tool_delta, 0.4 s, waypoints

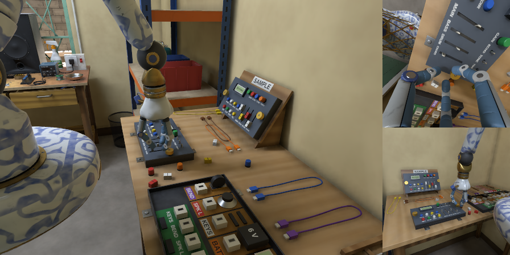R -88 359 636, 4 100 1, 97 -4 26, 26, tips 0 -20 146, 18 11 147, -19 10 147. Base. Camera 426, 1 43 90, 100 -1 0

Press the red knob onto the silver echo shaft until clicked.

R447467521504501540501t500499500i498500499m500499500 B500500500
